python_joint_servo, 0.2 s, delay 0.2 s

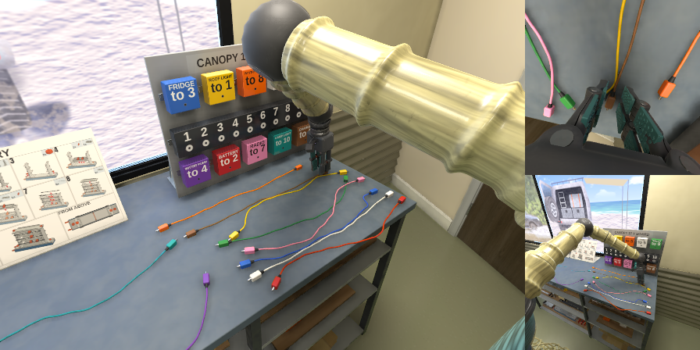R joints 106 -9 -52 88 64 -49 31, 758 -573 894, -2 -16 -99, 100 -10 0, 26. Torso joints 706. Camera 231 162 1439, 64 -54 -55, -66 -75 -3
arm.servo_j([1.849, -0.151, -0.910, 1.534, 1.116, -0.854, 0.548])
arm.gripper.move(0.026)
torso.move(0.706)

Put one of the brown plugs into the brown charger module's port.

arm.servo_j([1.808, -0.146, -0.908, 1.514, 1.150, -0.841, 0.546])
torso.move(0.707)
